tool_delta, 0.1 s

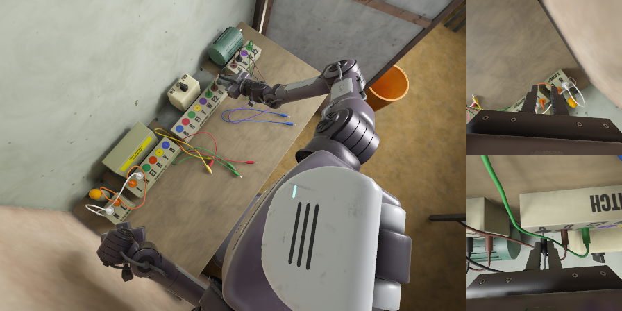R -2 1037 611, -72 46 52, -59 0 -81, 11. L -284 888 -25, -17 98 12, -97 -15 -17, 24. Base. Camera 1939, 4 97 25, 100 -5 0

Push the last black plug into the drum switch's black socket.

R507500503500500500489 L500500500 B500500500
